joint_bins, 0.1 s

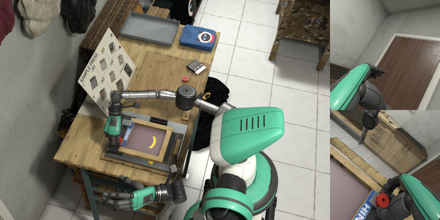R joints 96 22 -80 46 119 -86 -71, 608 -89 84, -6 1 -100, -12 99 2, 30, tips 15 21 124, 24 67 125, 6 66 125, -10 40 66, -22 39 60. L joints 57 14 8 144 -11 -93 67, 450 327 457, 99 -12 -9, -15 -89 -43, 96, tips 15 12 123, 21 -106 124, 4 -106 125, -13 -107 122, -28 -104 102. Torso joints 221. Base. Camera 166 878 1640, 14 -61 -78, -96 -26 4

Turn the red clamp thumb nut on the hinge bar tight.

128 130 128 132 128 131 132 33 129 137 125 127 124 126 128 124 126 128 128 128 128 128 128 128 128 128 128 128 128 128 255 128 128 128 128 128 128 128 128 128 128 128 128 128 128 128 128 128 128 128
